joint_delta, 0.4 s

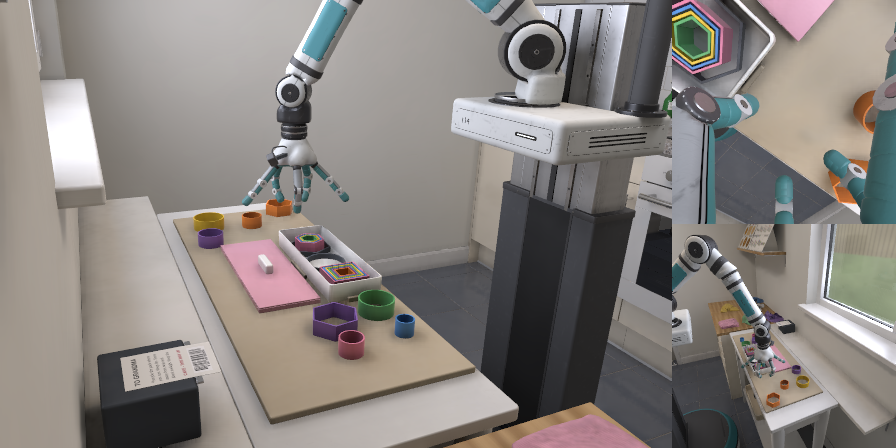R joints 32 42 110 1 29 70, 479 -255 92, 0 1 -100, -23 -97 -1, 79, tips 0 -48 147, 113 -36 130, 28 38 146, -28 38 147, -113 -37 129. Torso joints 776. Base. Camera 931 946 496, -40 -85 -34, -91 41 2

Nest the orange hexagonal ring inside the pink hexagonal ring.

R593548399491549522501t500500500i500500500m500501500r500500500l500500500 B500500500
